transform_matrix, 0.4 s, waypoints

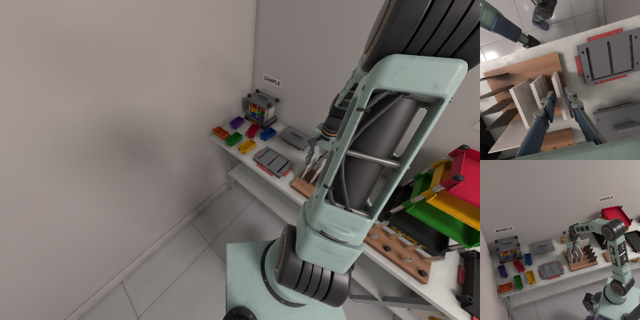R 413 -213 88, 0 0 -100, 74 68 0, 24. Base. Camera -4 131 647, 63 -3 -78, -6 -100 0
matrix: -0.675 0.737 0.001 0.413 0.737 0.675 -0.004 -0.213 -0.004 -0.002 -1.000 0.088; gripper: 0.024
base: 0.000 0.000 0.000

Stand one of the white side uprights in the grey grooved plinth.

matrix: -0.685 0.728 0.005 0.413 0.728 0.685 -0.002 -0.213 -0.005 0.002 -1.000 0.088; gripper: 0.000
